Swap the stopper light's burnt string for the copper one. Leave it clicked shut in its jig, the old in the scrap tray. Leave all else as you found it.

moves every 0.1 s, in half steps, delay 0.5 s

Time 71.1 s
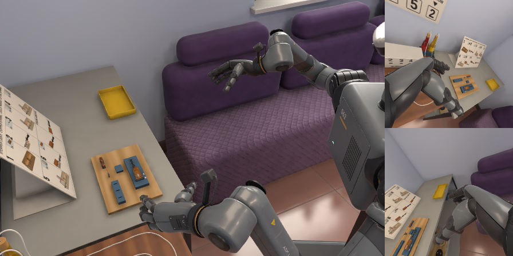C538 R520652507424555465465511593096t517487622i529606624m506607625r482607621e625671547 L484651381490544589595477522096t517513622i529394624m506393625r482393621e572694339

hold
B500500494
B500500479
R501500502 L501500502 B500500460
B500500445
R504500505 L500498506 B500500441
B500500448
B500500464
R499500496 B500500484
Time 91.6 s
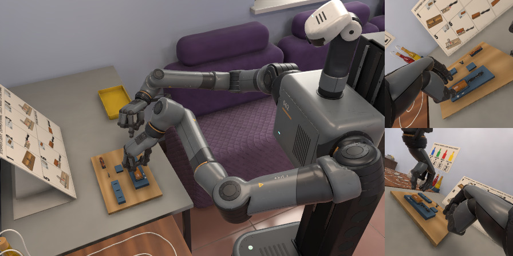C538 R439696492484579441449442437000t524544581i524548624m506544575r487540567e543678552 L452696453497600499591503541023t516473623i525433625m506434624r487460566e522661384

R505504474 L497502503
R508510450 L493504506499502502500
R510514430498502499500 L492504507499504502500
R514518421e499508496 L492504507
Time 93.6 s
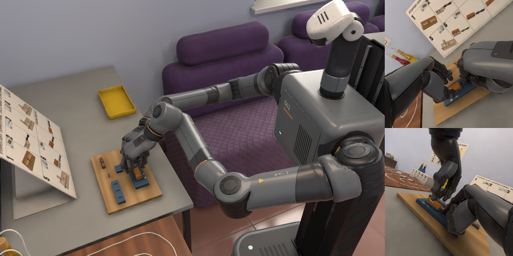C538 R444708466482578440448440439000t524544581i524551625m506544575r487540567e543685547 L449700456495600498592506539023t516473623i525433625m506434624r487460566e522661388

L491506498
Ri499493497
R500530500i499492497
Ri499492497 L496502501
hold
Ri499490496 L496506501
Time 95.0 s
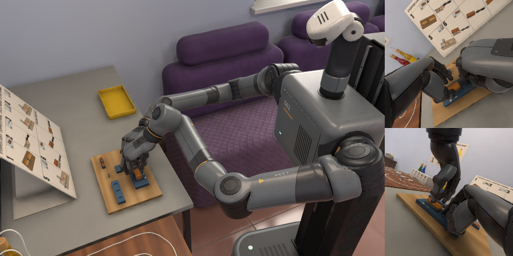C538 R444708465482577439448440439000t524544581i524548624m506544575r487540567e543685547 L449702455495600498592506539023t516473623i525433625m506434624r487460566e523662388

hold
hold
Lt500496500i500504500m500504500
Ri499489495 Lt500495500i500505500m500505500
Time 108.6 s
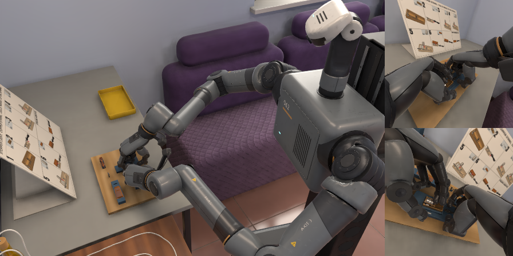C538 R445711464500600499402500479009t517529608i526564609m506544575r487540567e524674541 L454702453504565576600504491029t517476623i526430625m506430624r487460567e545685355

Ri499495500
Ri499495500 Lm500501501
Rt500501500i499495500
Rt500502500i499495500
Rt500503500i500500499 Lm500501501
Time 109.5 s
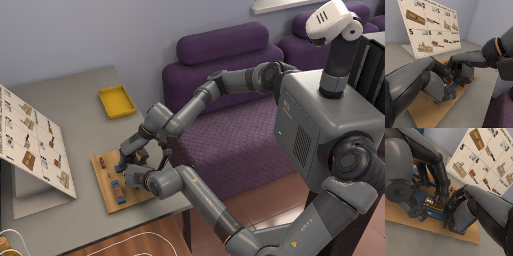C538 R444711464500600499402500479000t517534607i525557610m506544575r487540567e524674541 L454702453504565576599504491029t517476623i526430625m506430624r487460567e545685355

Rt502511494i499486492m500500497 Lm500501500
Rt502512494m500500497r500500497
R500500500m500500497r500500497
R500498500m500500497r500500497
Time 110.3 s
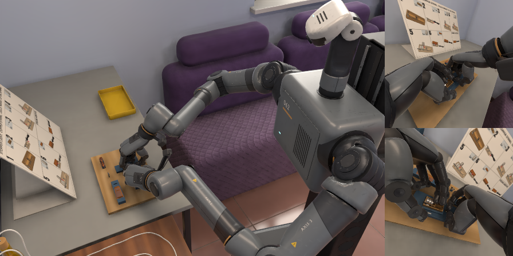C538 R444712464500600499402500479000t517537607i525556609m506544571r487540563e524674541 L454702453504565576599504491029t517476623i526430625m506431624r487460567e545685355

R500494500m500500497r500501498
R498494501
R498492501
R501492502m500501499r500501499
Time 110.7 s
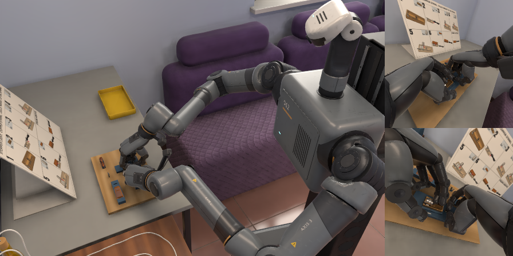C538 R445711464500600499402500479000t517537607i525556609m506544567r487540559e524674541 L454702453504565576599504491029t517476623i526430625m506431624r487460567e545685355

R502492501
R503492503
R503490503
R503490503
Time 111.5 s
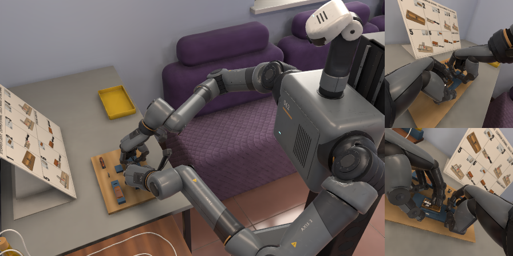C538 R445707464500600499402500479000t517537607i525556609m506545563r487542557e524672542 L454702453504565576599504491029t517476623i526430625m506431625r487460567e545685355

hold
hold
hold
R498502499
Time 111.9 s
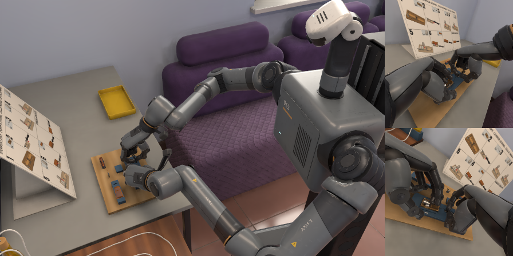C538 R446705465500600499402500479000t517537607i525556609m506545563r487542557e524671543 L454702453504565576599504491029t517476623i526430625m506431625r487460567e545685355

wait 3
R500496506
R500492515501502502500
R497484532500506506500 L502512499
R494478548498512513500 L501508498
R489476560496518520500 L501500498e496494495
R485476567497524526500 L503490495497498497500m500501500e495490491
R482476570498526528500 L500480487495498497500
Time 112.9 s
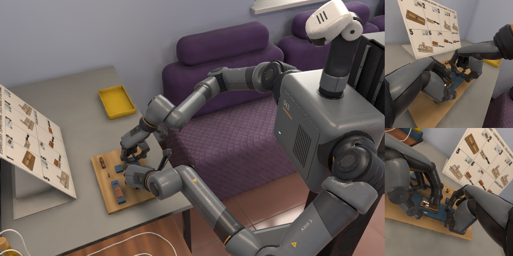C538 R446705466500600499402500479000t517537607i525556609m506545563r487542557e524671543 L454702453504565576599504491029t517476623i526430625m506431625r487460567e545685355

R480476573496526528500e544492528 L497472482489498499500
R478482578497524524500e541492525 L491474478481496499500m500500499
R473490583498522521500e540494523 L489482476473492500500
R467498591498518520500e539496519 L486488475466492500500m500499500
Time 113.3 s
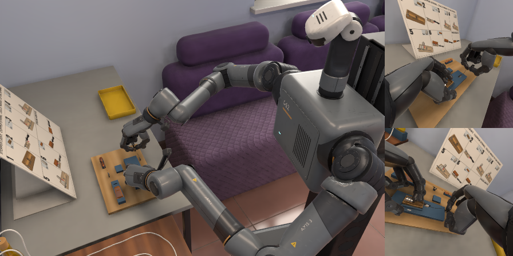C538 R443699479486599498401486492000t517537607i525556609m506545563r487542557e532669551 L454701453505566575600503491029t517476623i526430625m506431625r487460567e544684354

R463504599498514515500e537494518 L484490474465492500500
R462506603498512513500e531496514 L484490474465492500500
R460508604498512513500e528504508 L484492476465490500500
R460508602500514515500e520510502 L484490476465490500500
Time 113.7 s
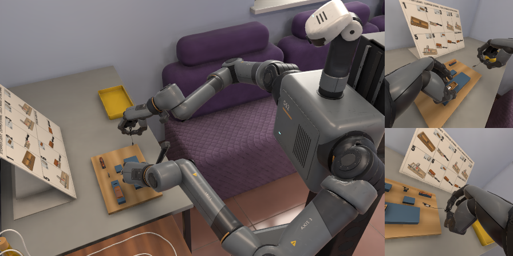C538 R437695495467595500406468510000t517537607i525556609m506545563r487542557e541667557 L453697448502575566600502495028t517476623i526430625m506431624r487460567e541679352

R460508602500514515500e515514500 L484492476464492498500
R460508602498512515500e511518497 L484492476464492498500
R462508603498512513500 L484492476466492500500
R462508601499512511500 L484492474469492501500
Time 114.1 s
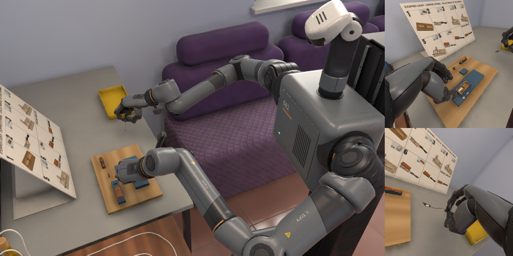C538 R430696514459591501410459518000t517537607i525556609m506545563r487542557e547666559 L450696442499588547600501500029t517476623i526430625m506431625r487460567e537673353

R463514599498512507500 L483496470471492500500
R467528591498508492500 L481506464479494500500
R471540584496504480500e461460503 L480512460487498500500
R476544572496502472500 L483512465
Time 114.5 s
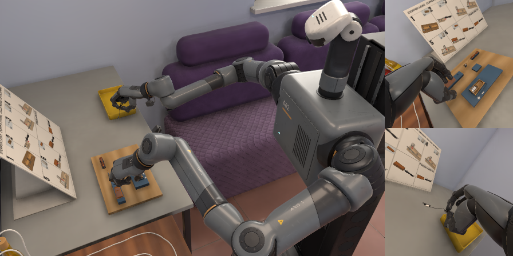C538 R420698539449586505418450528000t517537607i525556609m506545563r487542557e550670559 L446694435497598520600502507029t517476623i526430625m506431625r487460567e530664357

R482548560497502468500 L489508476
R491546540497502468500 L495504489
R496540520496500472500
R500528506498500480500
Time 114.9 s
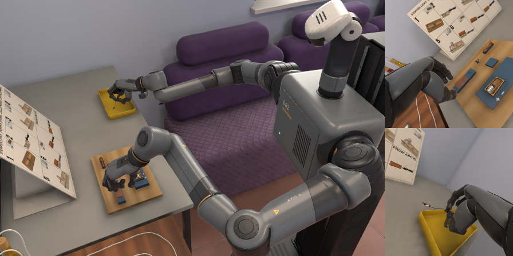C538 R413702557452587506418453533000t517537607i525556609m506545563r487542557e547670558 L442695429496600505599503511029t517476623i526430625m506431625r487460567e528660359

R500518500500500487500
R501508498500500494500
hold
hold
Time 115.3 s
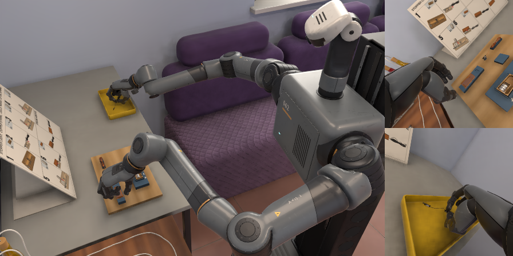C538 R411713568472596504410473535000t516537607i525556609m506545563r487542557e537661557 L440696424496600503599503511029t517476623i526430625m506431625r487460567e528660358

R500500500
Rt502509496i499489493r500501500
Rt501503499i500496498r500501500
Rt500499500i500501500r500499500
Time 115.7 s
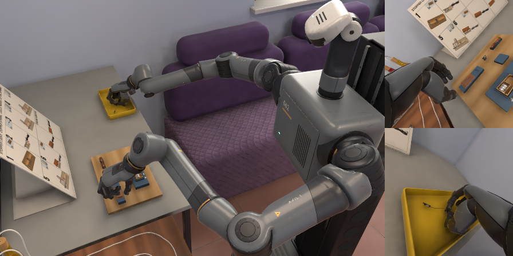C538 R411716568480598503408480535000t516537607i525556609m506545563r487542557e532660554 L440696424496600503599503511029t517476623i526430625m506431625r487460567e528660358

Rt500498500r500499500
Rt500498500i500502500
Rt500497500i500503500
Rt500494501i500507500m500500502r500500502
Rt501493501i501505499m500499505r500499505
Rt501493501m500498507r500498506
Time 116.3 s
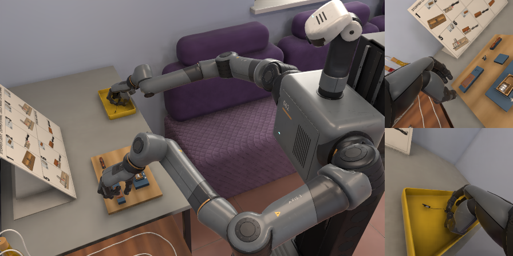C538 R411716568480598503408480535000t516536607i525557610m506545563r487542557e532660554 L440696424496600503599503511029t517476623i526430625m506431625r487460567e528660358

Rt501494501m500499507r500499506
Rt501495501m500500506r500500505
R500502500
R500498500m500500503r500500502
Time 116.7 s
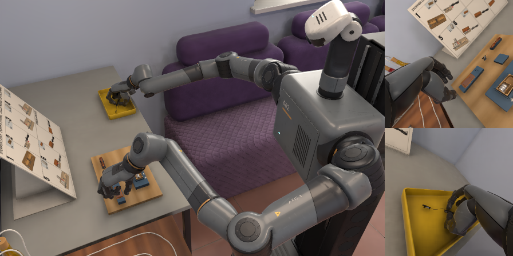C538 R411716568480598503408480535002t516534607i525560610m506545564r487542557e532660554 L440696424496600503599503511029t517476623i526430625m506431625r487460567e528660358

R500486500501500502500t500498500
R500470500502500506500t500499500m500500501
R502454501503500516500t500503500
R502448501503500524500t499504500
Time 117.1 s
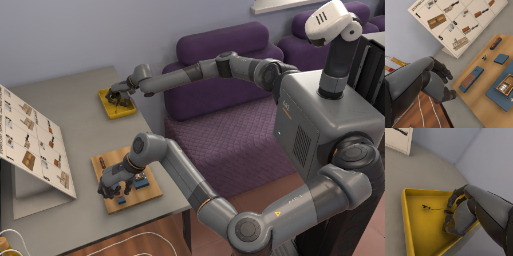C538 R411716568480598503408480535009t517528607i525563609m506543572r487540564e532660554 L440696424496600503599503511029t517476623i526430625m506431625r487460567e528660358

R502454499503500530500
R499458498503500532500
R501470498503500524500t500501500
R502480499503500516500
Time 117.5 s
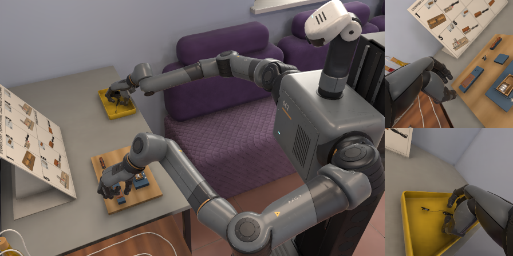C538 R411713568479598503409479535011t518526607i525563609m506543575r487540566e533659555 L440696424496600503599503511029t517476623i526430625m506431625r487460567e528660358

R500490500501500510500e506510500
hold
hold
hold
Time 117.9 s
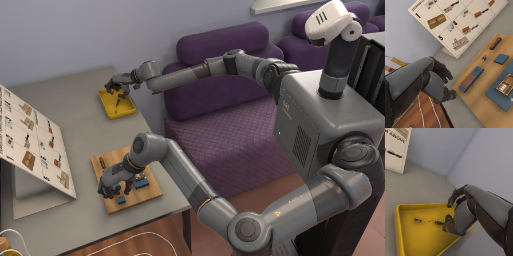C538 R410703568459591506415460534008t517529607i525563609m506543575r487540566e540661559 L440696424496600504599503511029t517476623i526430625m506431625r487460567e528660358

hold
hold
R502498499
hold
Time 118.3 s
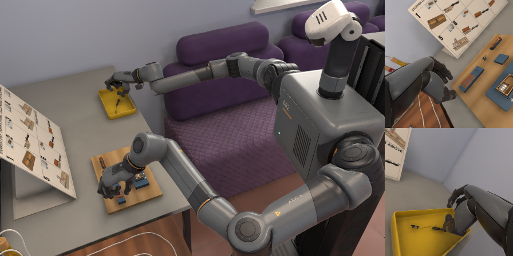C538 R410700568452588507418453534007t517530608i525563609m506543575r487540566e543663559 L440696424496600503599503511029t517476623i526430625m506431625r487460567e528660358

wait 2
Rt500499501i500501502
Rt500494507i501510511m500501511
Rt499478515i502526516m500515534
Rt500466514i503536512m500537546
Rt501468507i503530503m500558536
Rt501478500i501514499m500544516
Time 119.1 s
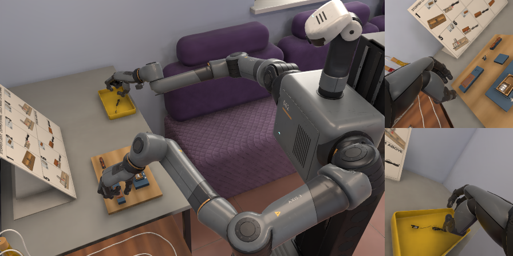C538 R410700568452588506418453534007t517530608i525563609m506543575r487540566e543663559 L440696424496600503599503511029t517476623i526430625m506431625r487460567e528660358

Rt500489498i501506498m500527501
Rm500512499
hold
R501500496t500509501i499493501m500494500
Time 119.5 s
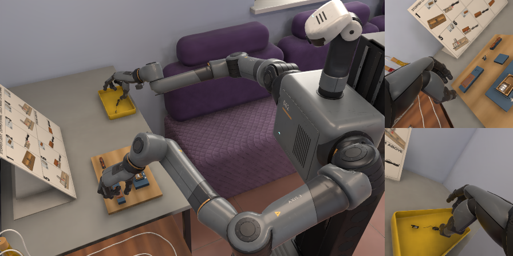C538 R410700568452588507418453534074t517498624i528600625m506577623r487540566e543663559 L440696424496600503599503511029t517476623i526430625m506431625r487460567e528660358

R501498483502496499500t500515502i499486502m500488500
R502494464502492499500t500517501i499485501m500488500
R502488437504486499500t500513500i499488500m500488500
R502484416504480501500t500512500i499489500m500488500
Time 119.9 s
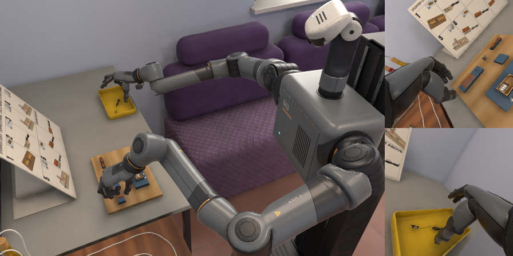C538 R410700568452588507418453534096t517488622i529605623m506605625r487540566e543663559 L440696424496600503599503511029t517476623i526430625m506431625r487460567e528660358

R502484403504478501500t500514500i499488500m500488500
R503484399504476499500t500515500i499488500m500488500
R502482397504476499500t500511500i499488500m500488500e490482501
R503482399504476501500t500509500i499489500m500488500e485484498
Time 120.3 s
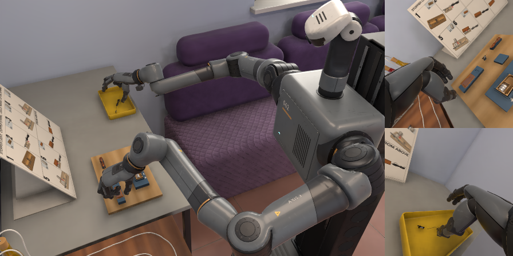C538 R410698561452588505416453528069t517505624i527589625m506592625r487540566e543662559 L440696424496600503599503511029t517476623i526430625m506431625r487460567e528660358

R503482399504476501500t500501500i499494500m500495500
R501482399504476499500t500502500i500496500m500495500
R501484399506476498500t500500499m500499500
R502488403505476494500t500507499i500495499m500496499r500500499
